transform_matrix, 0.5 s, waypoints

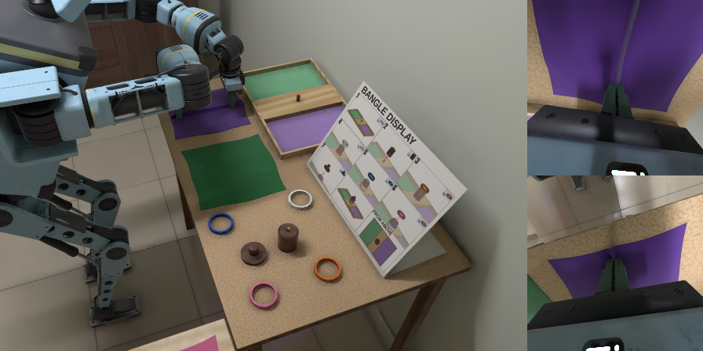R 404 74 13, 1 0 -100, 6 100 0, 2. L 584 64 13, 0 0 -100, 7 100 0, 2. Base. Camera 225 -1150 1011, 25 63 -73, 93 -36 1
right matrix: -0.998 0.063 0.005 0.404 0.063 0.998 0.000 0.074 -0.005 0.000 -1.000 0.013; gripper: 0.002
left matrix: -0.997 0.071 -0.002 0.584 0.071 0.997 -0.004 0.064 0.002 -0.004 -1.000 0.013; gripper: 0.002
base: 0.000 0.000 0.000

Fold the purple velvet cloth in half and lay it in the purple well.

right matrix: -0.998 0.063 0.007 0.404 0.063 0.998 0.001 0.074 -0.007 0.001 -1.000 0.026; gripper: 0.000
left matrix: -0.998 0.069 -0.006 0.584 0.069 0.998 0.003 0.066 0.006 0.002 -1.000 0.026; gripper: 0.000
base: -0.001 0.000 0.000
